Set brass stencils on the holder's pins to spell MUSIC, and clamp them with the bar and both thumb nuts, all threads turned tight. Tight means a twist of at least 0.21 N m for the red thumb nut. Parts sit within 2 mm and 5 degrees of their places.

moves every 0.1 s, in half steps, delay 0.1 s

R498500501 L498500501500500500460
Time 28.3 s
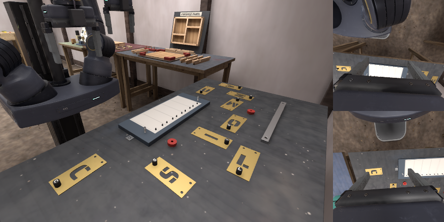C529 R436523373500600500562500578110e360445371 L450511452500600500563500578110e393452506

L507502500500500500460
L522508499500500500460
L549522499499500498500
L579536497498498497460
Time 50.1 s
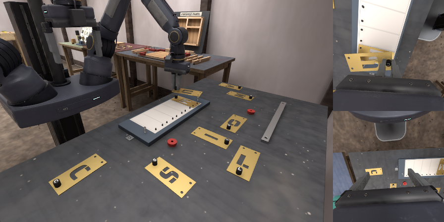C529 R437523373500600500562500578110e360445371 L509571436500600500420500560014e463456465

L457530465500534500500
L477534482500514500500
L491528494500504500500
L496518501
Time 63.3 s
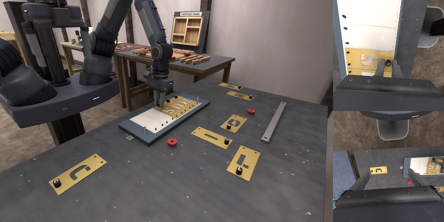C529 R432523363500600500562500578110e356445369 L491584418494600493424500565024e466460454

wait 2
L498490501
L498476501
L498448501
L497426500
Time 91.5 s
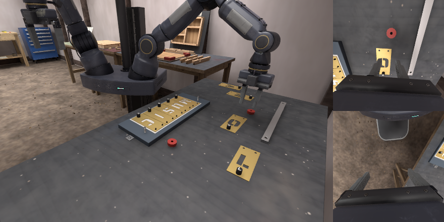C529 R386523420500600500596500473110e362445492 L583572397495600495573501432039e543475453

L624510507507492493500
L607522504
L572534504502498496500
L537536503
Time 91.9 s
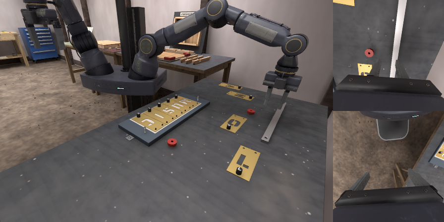C529 R386523420500600500596500473110e362445492 L609575398498600500576501435039e552494447

L513528501
L503520500
L498512501
L498508501
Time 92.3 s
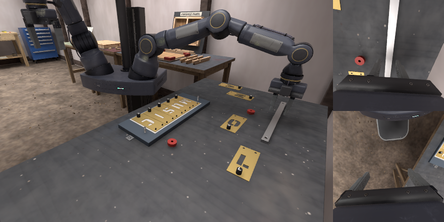C529 R386523420500600500596500473110e362445492 L614581398499600500576501435039e554502444

hold
hold
hold
hold
hold
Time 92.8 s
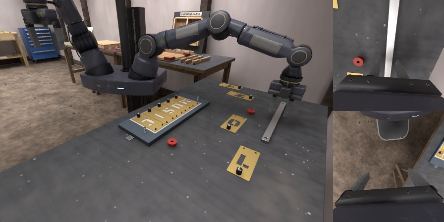C529 R386523420500600500596500473110e362445492 L614582398500600500576500435039e554503444

L497498502
hold
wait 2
L498504501
L499512498
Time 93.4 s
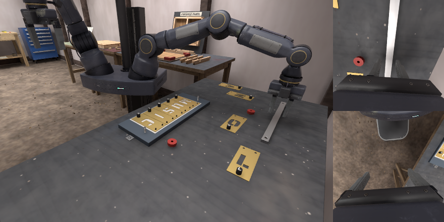C529 R386523420500600500596500473110e362445492 L614582398500600500576500435039e554502444

L499520498
L498520501499498498500
L498516504
L500510503
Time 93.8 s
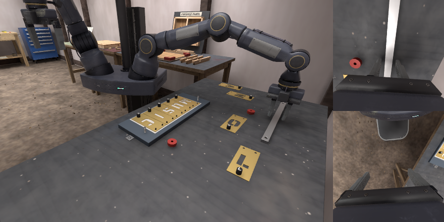C529 R386523420500600500596500473110e362445492 L614587397500600500577500436039e555504444

L500508503
hold
hold
L498498501
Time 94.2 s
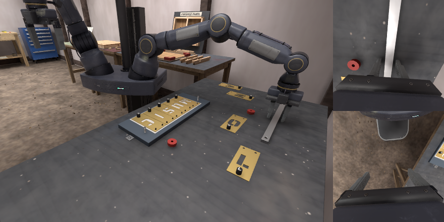C529 R386523420500600500596500473110e362445492 L614588397500600500577500436039e555505444

L498498501500500500460
hold
hold
hold
hold
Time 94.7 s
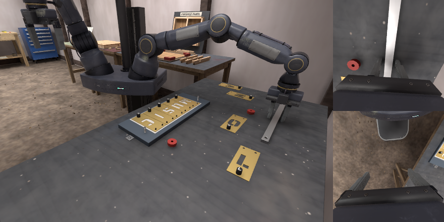C529 R386523420500600500596500473110e362445492 L614588397500600500577500436030e555505443

hold
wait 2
L500484503
L497466502
L490434503
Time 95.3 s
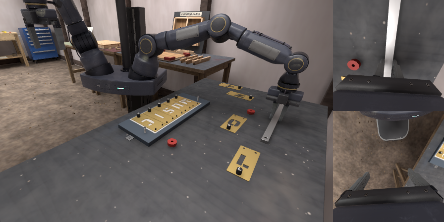C529 R386523420500600500596501473110e362445492 L614588397500600500577500436021e555505444

L475410503
L444408504
L409426504
L385456505500502500500
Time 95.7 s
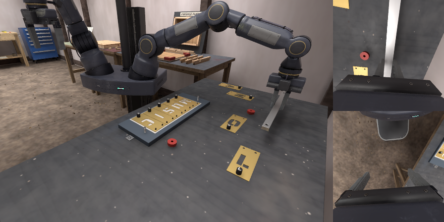C529 R386523420500600500596501473110e362445492 L609573398500600500577499436021e551491447

L376480506e451414528
L369494506
L370498508
L373498506
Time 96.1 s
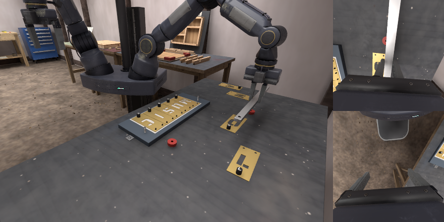C529 R386523420499600500596501473110e362445492 L584568399501600500576499435021e540472453

L371498507
L371496507
L371496507
L373496506501502502500
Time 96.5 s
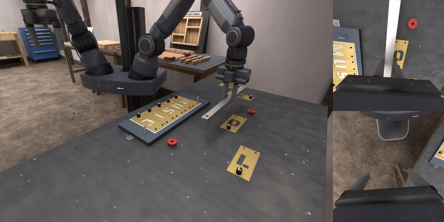C529 R386523420499600500596501473110e362445492 L557568400501600500576499436021e529461455

L373496506
L373496506
L371498507
L379506507
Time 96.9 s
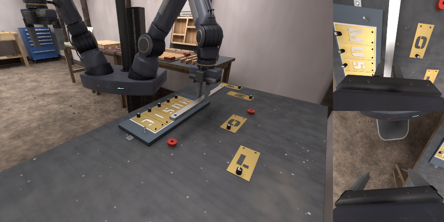C529 R386523419499600500596501473110e362445492 L532568401501600500576500435021e521455457

L400514506
L429526504e509512479
L461530504
L487526502
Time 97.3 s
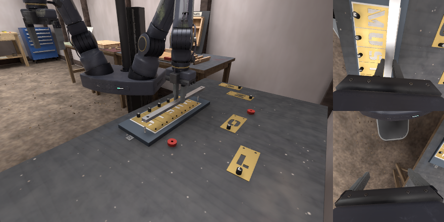C529 R386523420500600500596500473110e362445492 L511571402501600500576500435021e519455454

L496516501
L498510501
L500506503
hold
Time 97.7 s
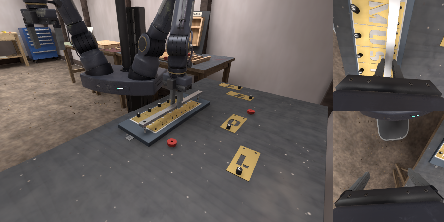C529 R386523420500600500596500473110e362445492 L509576402500600500576500435021e521457451

hold
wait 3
L498498501
L498500501499502498500
L498504501
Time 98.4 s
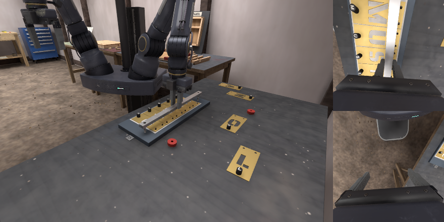C529 R386523420500600500596500473110e362445492 L509577402500600500576500435021e521457450

L500508503
L498508501
L498508501
L498508501
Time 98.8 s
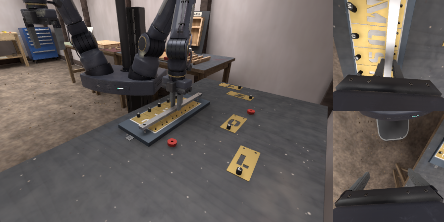C529 R386523420500600500596500473110e362445492 L509579402501600500575499434021e522458449

L500508503
L500508503
L500508503
L498508501
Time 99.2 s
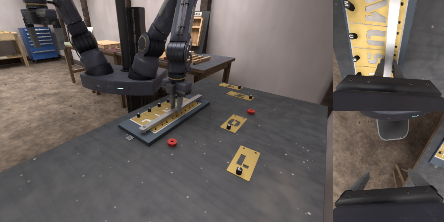C529 R386523420500600500596500473110e362445492 L509581402501600500575499434021e522459447

L498506501
L501504502
L501502502
L500502503
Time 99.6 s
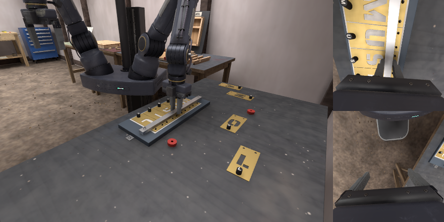C529 R386523420500600500596500473110e362445492 L509583402501600500575499434021e523461445

hold
L500498503500500500510
hold
hold
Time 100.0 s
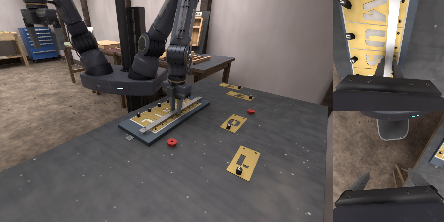C529 R386523420500600500596500473110e362445492 L509584402500600499575499434021e523461445

hold
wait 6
L500500503
hold
hold
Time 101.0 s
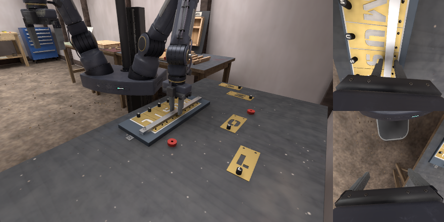C529 R386523420500600500596500473110e362445492 L509584402501600500575499434031e523461445

hold
L498490501
L498476501
L500450503
L500426503
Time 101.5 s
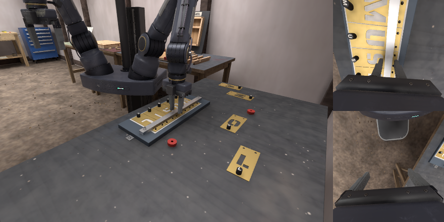C529 R386523420500600500596500473110e362445492 L509581402501600500575499434031e523460446

L498418501
L498422501
L498440501
L500460503
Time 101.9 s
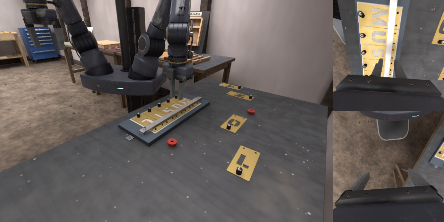C529 R386523420500600500596500473110e362445492 L509565402501600499575499434031e516452457

L500474503
L500482503
L498488501
L498492501
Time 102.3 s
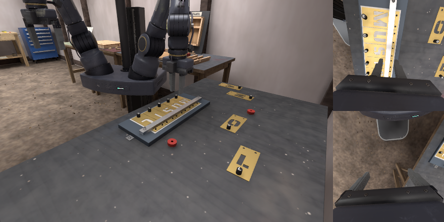C529 R386523420500600500596500473110e362445492 L509560402501600500575499434031e513450461

hold
hold
hold
B500500503
B500500510
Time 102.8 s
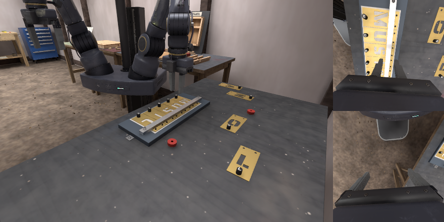C529 R386523420500600500596500473110e362445492 L509559402501600500575499434031e513450462

B499499522
B499499534
B499499546
B499499556
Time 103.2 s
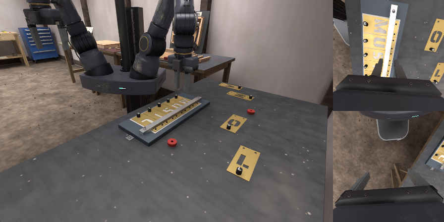C529 R392523417500600500598500480110e362445488 L516559408501600500580499440031e515450466

B499499565
B498498572
L500498503 B498498578
B498498582
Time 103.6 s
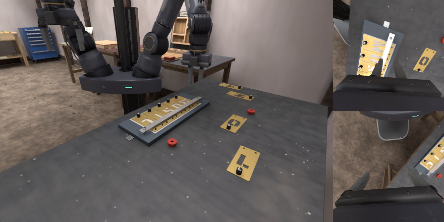C529 R409523411500600500600500499110e366445476 L532559425501600500590499456031e520450482

B498498582
B498498583
B498498579
B499498577
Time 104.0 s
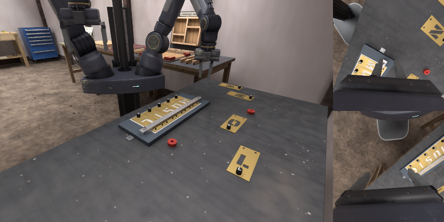C529 R431523408499600500598500522110e374445462 L547559451501600500598499478031e523450503

B499499571
B499499562
B498499553
B499499544
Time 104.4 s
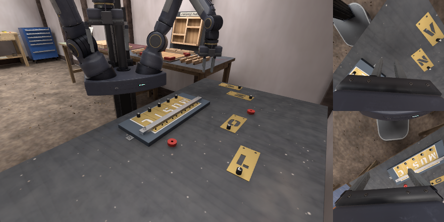C529 R450523410499600500591501541110e384445451 L555559475501600500600499498031e521450521

B499499533
B500499521
B500500509
hold
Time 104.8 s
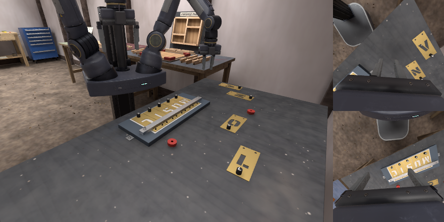C529 R457523411499600500588501548110e389445446 L557559485501600500600499506031e518450530

hold
hold
hold
L505500489500498500516
L512504472500494500500
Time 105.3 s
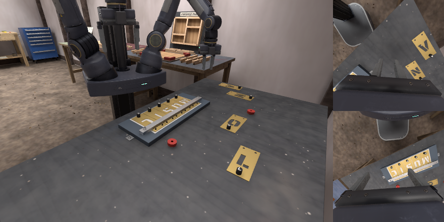C529 R457523411500600500588500548110e390445446 L557559485501600500600499506031e518450531

L526508444500476500500
L536512424500454500500
L543514407500436500500
L547516402500428500500
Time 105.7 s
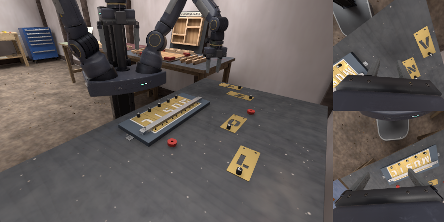C529 R457523411500600500588500548110e389445446 L563561473500600501596500528047e528455527

L547516402500424500500
L546514403499424498500
L546514400499422498500
L546514400499422498500e540554419
